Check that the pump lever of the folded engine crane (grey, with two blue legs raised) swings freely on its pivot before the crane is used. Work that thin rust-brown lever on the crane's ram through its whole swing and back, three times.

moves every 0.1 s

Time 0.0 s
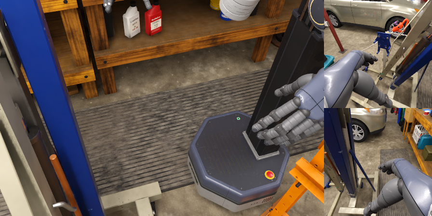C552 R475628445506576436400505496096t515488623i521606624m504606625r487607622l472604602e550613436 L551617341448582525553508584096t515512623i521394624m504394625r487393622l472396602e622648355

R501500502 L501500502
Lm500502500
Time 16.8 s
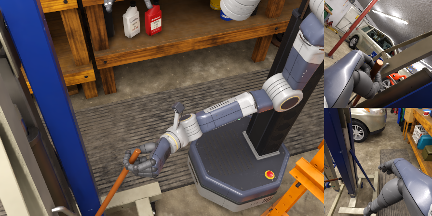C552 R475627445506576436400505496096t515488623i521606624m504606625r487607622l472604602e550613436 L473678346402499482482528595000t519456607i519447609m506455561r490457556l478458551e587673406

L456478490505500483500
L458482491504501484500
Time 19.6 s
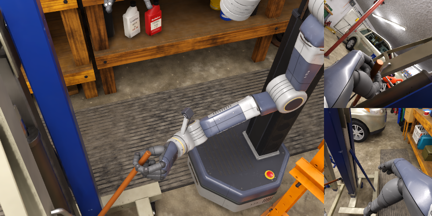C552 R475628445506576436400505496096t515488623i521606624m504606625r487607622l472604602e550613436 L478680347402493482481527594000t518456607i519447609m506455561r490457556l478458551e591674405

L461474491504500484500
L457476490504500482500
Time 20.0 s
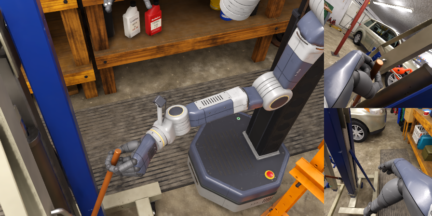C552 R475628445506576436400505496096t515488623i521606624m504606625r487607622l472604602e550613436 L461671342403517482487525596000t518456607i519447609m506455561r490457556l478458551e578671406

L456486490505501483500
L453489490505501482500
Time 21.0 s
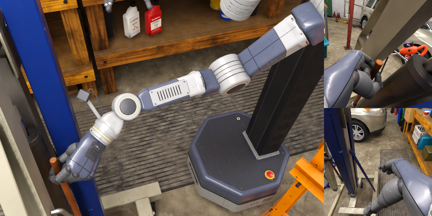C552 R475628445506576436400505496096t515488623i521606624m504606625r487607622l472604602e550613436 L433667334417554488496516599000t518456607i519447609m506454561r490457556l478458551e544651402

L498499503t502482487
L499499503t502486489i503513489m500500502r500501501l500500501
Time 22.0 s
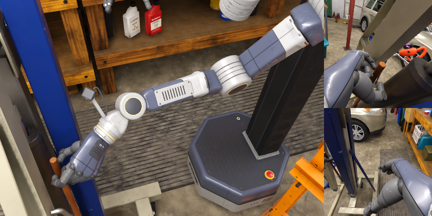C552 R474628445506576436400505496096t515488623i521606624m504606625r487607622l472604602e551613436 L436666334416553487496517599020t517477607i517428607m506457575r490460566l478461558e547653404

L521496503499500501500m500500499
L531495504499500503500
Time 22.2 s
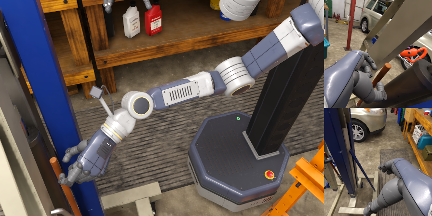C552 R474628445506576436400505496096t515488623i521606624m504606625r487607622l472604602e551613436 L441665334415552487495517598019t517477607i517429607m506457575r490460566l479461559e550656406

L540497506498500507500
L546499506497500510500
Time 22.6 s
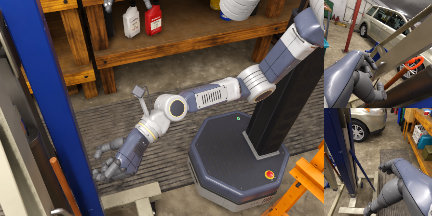C552 R475628445506576436400505496096t515488623i521606624m504606625r487607622l472604602e550613436 L461663336409539485493520598019t517477607i517429607m506457574r490460566l479461559e568668409

L536502505497501509500
L528501505498500507500
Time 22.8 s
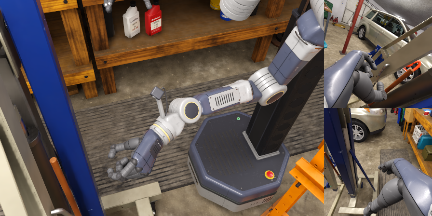C552 R475628445506576436400505496096t515488623i521606624m504606625r487607622l472604602e550613436 L468663337407533485492522597019t517477607i517429607m506457574r490460566l479461559e577671410

L515501504499500504500
L505501503
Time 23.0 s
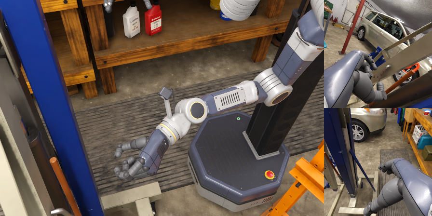C552 R475628445506576436400505496096t515488623i521606624m504606625r487607622l472604602e550613436 L470663337406531485492522597019t517477607i517429607m506457574r490460566l479461559e582672410

hold
hold
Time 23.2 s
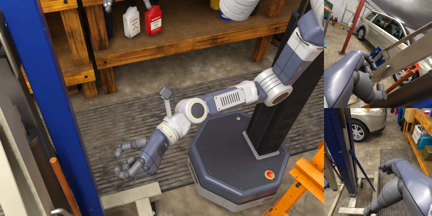C552 R474628445506576436400505496096t515488623i521606624m504606625r487607622l472604602e550613436 L470663337406531485492522597019t517477607i517429607m506457574r490460566l479461559e582672410

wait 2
L500502503
L500503503
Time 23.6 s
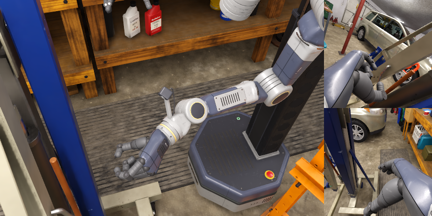C552 R475628445506576436400505496096t515488623i521606624m504606625r487607622l472604602e550613436 L470663337406531485492522597019t517477607i517429607m506457574r490460566l479461559e582672410

hold
hold
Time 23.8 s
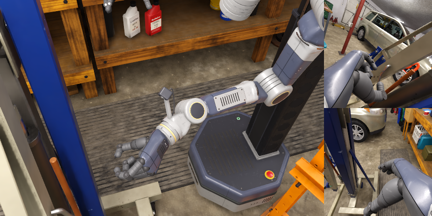C552 R475628445506576436400505496096t515488623i521606624m504606625r487607622l472604602e550613436 L470664337406531485492522597019t517477607i517429607m506457574r490460566l479461559e582672410

hold
hold
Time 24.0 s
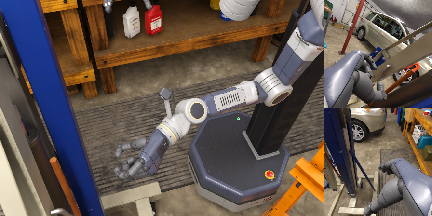C552 R475628445506576436400505496096t515488623i521606624m504606625r487607622l472604602e550613436 L470664337406531485492522597019t517477607i517429607m506457574r490460566l479461559e582672410

hold
hold
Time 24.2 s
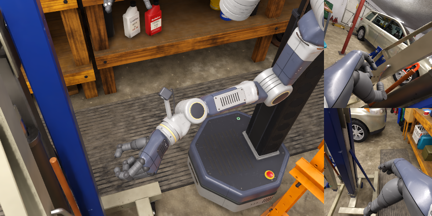C552 R475628445506576436400505496096t515488623i521606624m504606625r487607622l472604602e550613436 L470664337406531485492522597019t517477607i517429607m506457574r490460566l479461559e582672410

hold
hold
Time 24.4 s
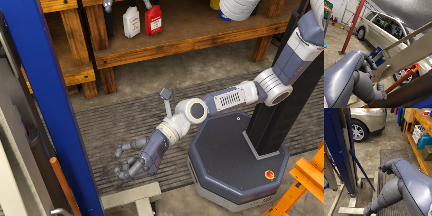C552 R475628445506576436400505496096t515488623i521606624m504606625r487607622l472604602e550613436 L470664337406531485492522597019t517477607i517429607m506457574r490460566l479461559e582672410

done
